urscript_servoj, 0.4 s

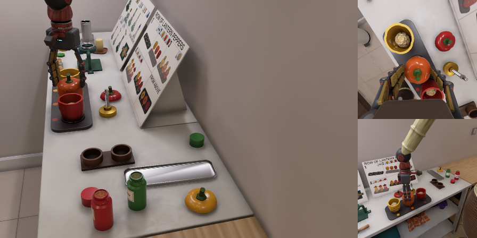R joints -50 21 30 92 0 36 -16, 392 436 95, 0 0 -100, 92 -40 0, 78. Torso joints 297. Camera 478 -724 630, 22 83 -52, 97 -23 4
servoj([-0.8782, 0.3732, 0.5201, 1.6140, -0.0047, 0.6296, -0.2819])
rq_move(104)
set_torso([0.297])

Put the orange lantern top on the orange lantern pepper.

servoj([-0.8777, 0.3730, 0.5206, 1.6148, -0.0010, 0.6290, -0.2860])
rq_move(79)
